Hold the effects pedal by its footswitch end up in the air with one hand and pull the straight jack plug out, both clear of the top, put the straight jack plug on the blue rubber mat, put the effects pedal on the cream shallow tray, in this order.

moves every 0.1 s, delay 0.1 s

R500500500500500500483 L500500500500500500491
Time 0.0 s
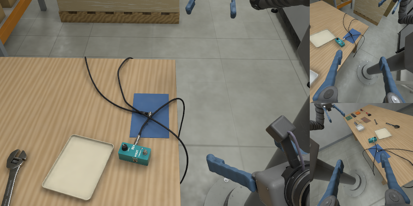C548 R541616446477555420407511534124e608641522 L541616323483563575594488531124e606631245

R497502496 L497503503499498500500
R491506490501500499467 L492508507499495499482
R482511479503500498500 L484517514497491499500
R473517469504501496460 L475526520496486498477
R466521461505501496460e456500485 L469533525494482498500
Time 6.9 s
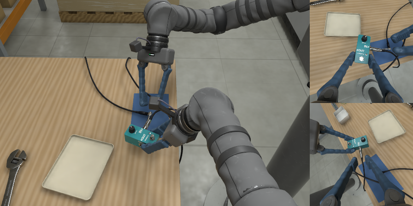C548 R495656386488577438412521542025e556642479 L495667362449583524543500590041e548597267

hold
hold
hold
hold
hold
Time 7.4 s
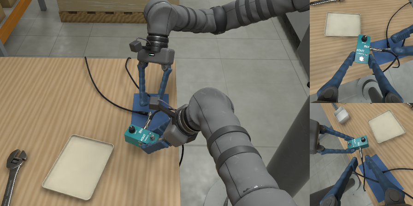C548 R495656386488577438412521542025e556642479 L495667362449583524543500590041e548597267

hold
hold
hold
hold
hold
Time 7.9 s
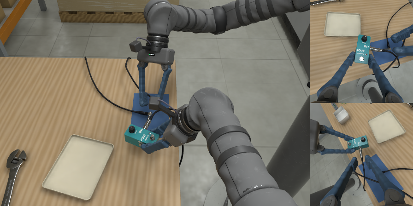C548 R495656386488577438412521542025e556642479 L495667362449583524543500590041e548597267

hold
hold
hold
hold
hold
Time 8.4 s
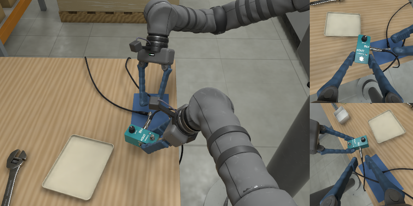C548 R495656386488577438412521542025e556642479 L495667362449583524543500590041e548597267

hold
hold
hold
hold
hold
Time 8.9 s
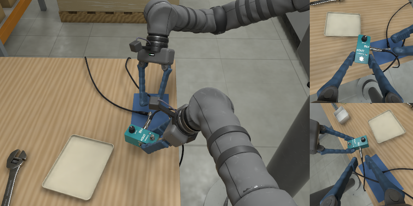C548 R495656386488577438412521542025e556642479 L495667362449583524543500590041e548597267

hold
R499506496499500500500
R498512491498500501500
R498518486
R497520484498500501500
R497519484
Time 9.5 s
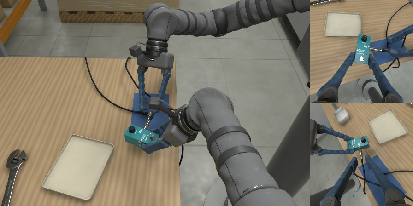C548 R494661383488576436412521542025e557645477 L495667362449583524543500590041e548597267

R497517485
R498514488
R499512490
R499508494
hold
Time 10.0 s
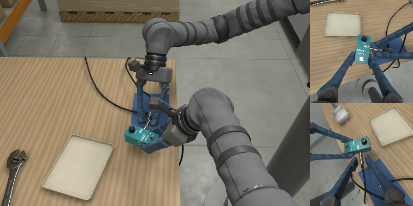C548 R493668377488575435412521541025e558648472 L495667362449583524543500590041e548597267

hold
R500500500500500501475
hold
hold
hold
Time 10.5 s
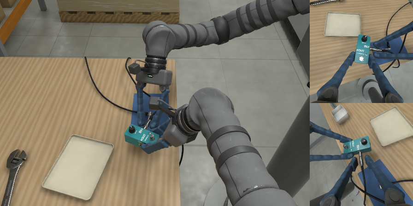C548 R493668376487575435411521542025e558649472 L495667362449583524543500590041e548597267

hold
hold
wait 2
R501499501 L500500499
R501499502 L499500497
R502499504
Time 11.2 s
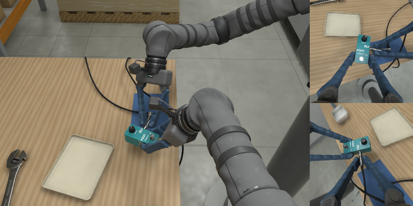C548 R493668376487575435411520542011e558649473 L495667362449583525543500590041e549597267

R502499505 L498500495
R502499506 L497500495
R502499506 L496500493
R502499507 L496500492
R502500507 L496500492
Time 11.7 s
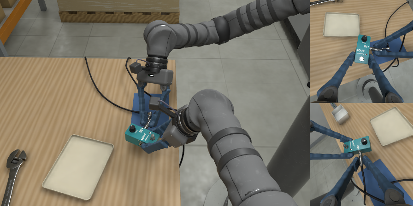C548 R494668377487575435411520542011e559649473 L495667362450582526545499589041e550597266

R502500508 L496500492
R503500508 L495500491
R504500509 L495500490
R504499509 L496500490
R504499509 L497499493
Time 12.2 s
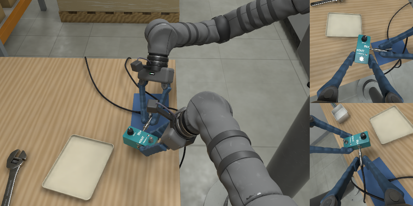C548 R495668380487575435411520542011e560649476 L494667359449583525543500590041e551597264

R504500508 L497499493
R503500505
hold
R500500501
L500500500
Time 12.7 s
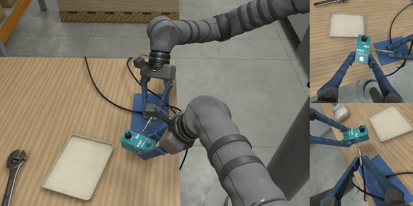C548 R496668382487575435411520542011e561649478 L493667357449583525543500590041e552597263

hold
hold
hold
hold
hold
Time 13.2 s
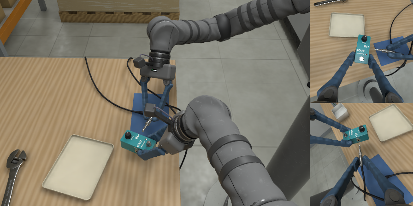C548 R496668382487575435411520542011e561649478 L493667357449583525543500590041e552597263

hold
hold
hold
hold
hold
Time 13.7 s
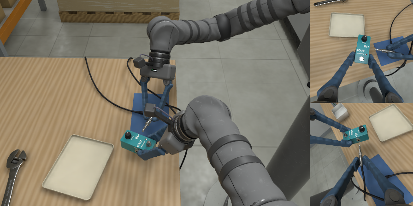C548 R496668382487575435411520542011e561649478 L493667357449583525543500590041e552597263

hold
R500501501501502499500 L492501499500499500500
R499503502502506499500e502504498 L483502499500498500500
R498507504505511500500 L470504498500497500500
R498510505506515500500e503502502 L460505497500496500500e488500513
R498512506508518500500e499496506 L451506496500494500500
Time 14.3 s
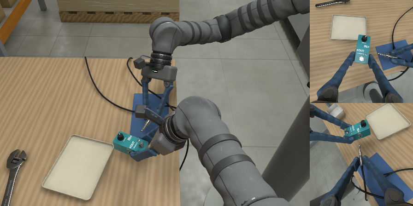C548 R495670383481578441417519552011e562650478 L484668356449583523540500592041e549597266

R498513507508520499500e496491508 L445507495501493500500
R497513507509520500500e493488507 L443508495501493500500
R498513507509520500500e491486505 L443508495501494500500
R498513507509520500500e488484503 L446507496501494500500
R498513507508521499500e483476503 L451506497501495500500
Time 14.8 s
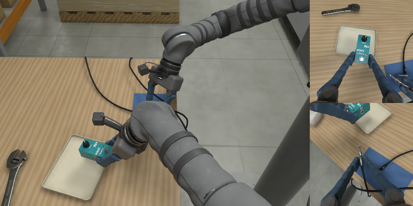C548 R494676386465585460437511577011e559646481 L459672354448584519531498595041e542599276

R498512507508520499500e477465504 L462505497500496501500
R498512507507519499500e473458503 L474503498500497501500
R499514506506516499500e477462500 L486501498
R499516505505512499500e482471497
R500517503504508499500e488481495
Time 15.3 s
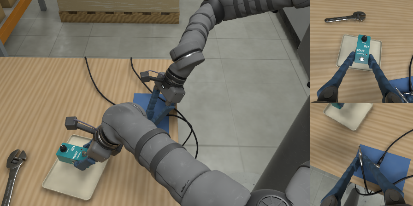C548 R493683389457588479459502591011e550631481 L448673353448583517527498596041e538600282

R500515501502506500510e492488495
R500509500501503500508
R500504500
hold
R500501500500500500504
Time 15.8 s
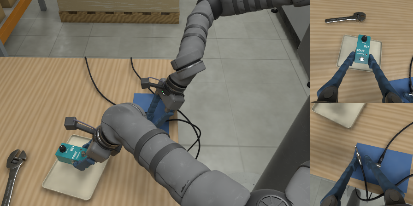C548 R493686389456588483464500593019e548628480 L448673353447583517527498596041e538601282

hold
hold
hold
hold
hold
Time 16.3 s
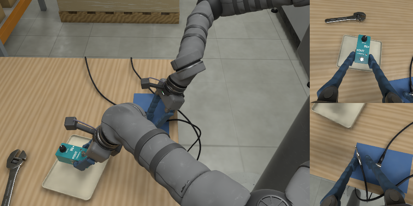C548 R493687389456588483464500593025e548628480 L448673353447583517527498596041e538601282

hold
hold
hold
hold
hold
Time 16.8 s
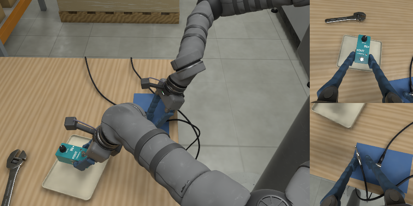C548 R493687389456588483464500593025e548628480 L448673353447583517527498596041e538601282

hold
hold
hold
hold
R500500501500500500482
hold
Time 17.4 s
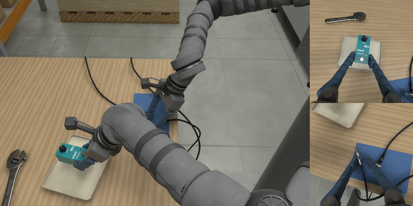C548 R493687389456588483464500593025e548628480 L448673353447583517527498596041e538601282

hold
hold
hold
hold
R501499500500501499500
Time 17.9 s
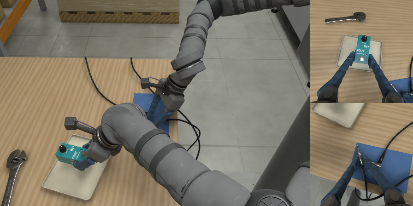C548 R493687389456588483464500593011e548628480 L448673353447583517527498596041e538601282

R501498501500504499500
R502496504501508498500e494490496
R503496506501512497500e491486495
R503497507501515497500e491485493
R503499506501513497500e493489493
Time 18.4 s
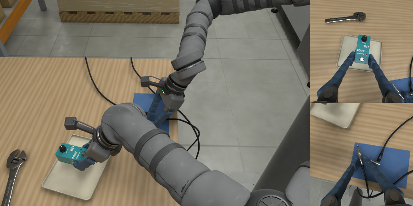C548 R494686391457590488474500597011e545624479 L448673353447583517527498596041e538600282

R502501505501510498513e495493494
hold
hold
hold
hold
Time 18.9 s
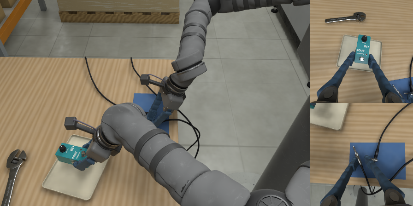C548 R495686392458591494485500599024e544622477 L448673353447583517527498596041e538600282

hold
hold
hold
hold
hold
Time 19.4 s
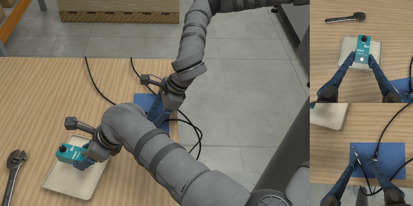C548 R495686392458591494485500599024e544622477 L448673353447583517527498596041e538601282

hold
hold
hold
hold
R500501500500500500509
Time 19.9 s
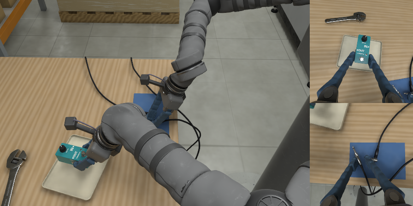C548 R495686392458591494485500599024e544622477 L448673353447583517527498596041e538601282

R500500499
R501500498500500500516e497493498
R501499496e495490496
R501498495e494489495
hold
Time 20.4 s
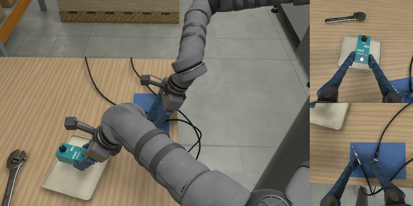C548 R495686392458591494485500599040e543620476 L448673353447583517527498596041e538600282

R500499498
hold
R500500499
hold
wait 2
R502492500e497488501 L500507501
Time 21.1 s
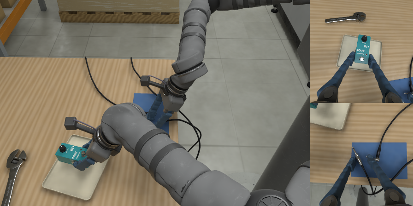C548 R495685391458591494485500599040e543619476 L448673353447583517527498596041e538601282

R504484501e494476502 L500515501
R507473501500499501500e492463505 L501519501
R509467501500498501500e492456507 L501519500
R512460501499495503500e496454511 L500516500
R513456501499492505500e500460516 L500514500
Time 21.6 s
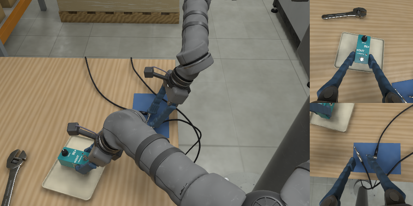C548 R498674391456590492482500598040e540604478 L448680353447583517527498596041e538604284

R515456502498489506500e505469520 L500512500
R514458501498487507500 L501510501500500501500
R511467501499489506500 L500507500
R508477500499492505500
R504488499
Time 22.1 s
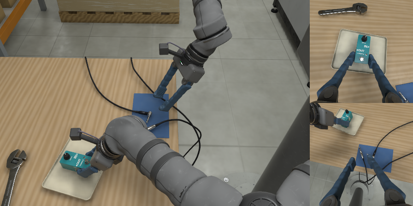C548 R504657392450585482467500594040e542594486 L448684353447583517527498596041e538607284

R501495500
hold
hold
R500500500
L500501500500500500523
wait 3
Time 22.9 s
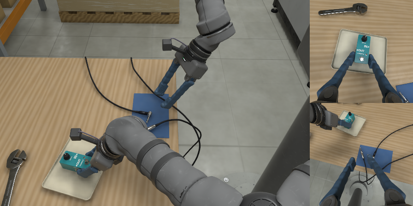C548 R504656392449584481466500594040e542593487 L448684353447583517527498596041e538607284

hold
hold
L500498500
L503492499
L505484498
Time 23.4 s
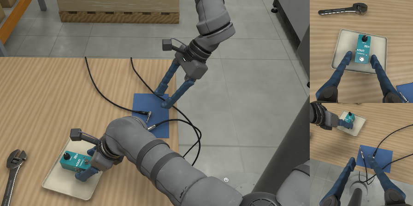C548 R504656392449584481466500594040e542593487 L448685353447583517527498596064e538607284

L509475497500501500500
L512468496500503500500
L515462495500506501500
L518459495501510503500
L518459495501513504500
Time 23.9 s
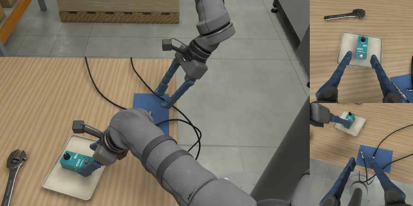C548 R504656392449584481466500594040e542593487 L453672352447582519532498595064e542599276

L518461495501514504500
L515470497500512503500
L510478498500509502500
L506489499500506501500
hold
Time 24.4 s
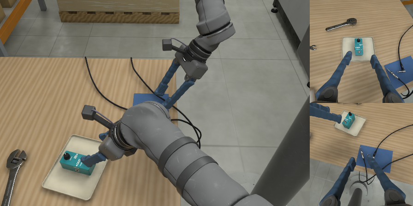C548 R504656392449584481466500594040e542593487 L460658350446579529548500588064e548594267

hold
hold
hold
hold
hold
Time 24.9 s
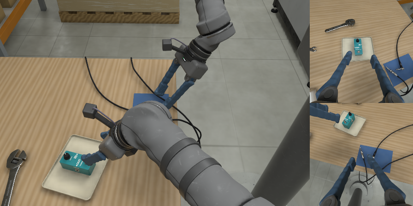C548 R504656392449584481466500594040e542593487 L460657350447579530549500587064e548594267

hold
hold
hold
hold
hold
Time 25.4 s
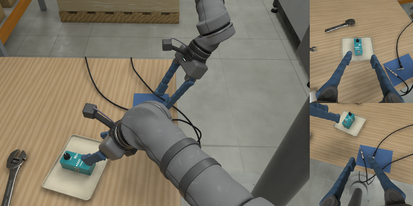C548 R504656392449584481466500594040e542593487 L460657350447579530549500587064e548594267

done
